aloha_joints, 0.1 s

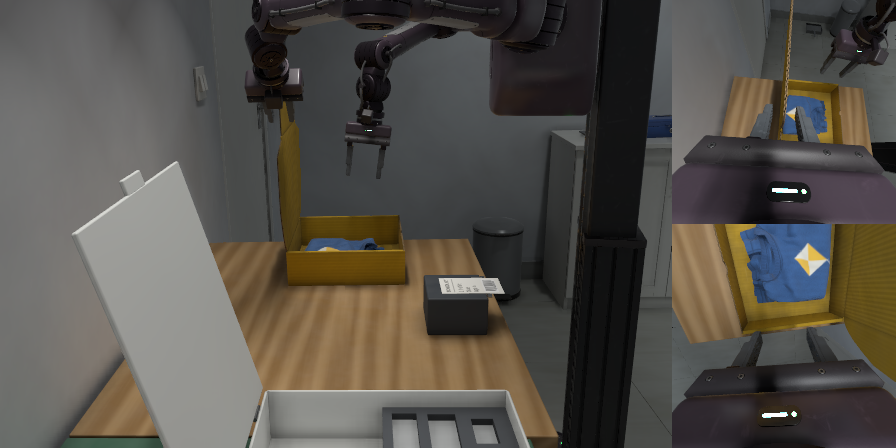R joints 93 50 -110 113 -65 -8 49, 447 -175 203, 12 10 -99, 97 20 13, 64. L joints 101 49 -102 96 -43 27 72, 566 72 377, 15 -69 -71, -98 -21 1, 32. Torso joints 841. Base. Camera 97 1368 554, 25 -92 -29, -97 -26 -3
[1.771, 0.855, -1.779, 1.676, -0.757, 0.469, 1.257, 0.29, 1.631, 0.871, -1.911, 1.974, -1.141, -0.139, 0.857, 0.58, 0.841, 0.000, 0.000, 0.000]

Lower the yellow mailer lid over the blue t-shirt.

[1.771, 0.856, -1.778, 1.677, -0.758, 0.469, 1.257, 0.27, 1.631, 0.871, -1.912, 1.974, -1.141, -0.139, 0.857, 0.58, 0.841, 0.000, 0.000, 0.000]
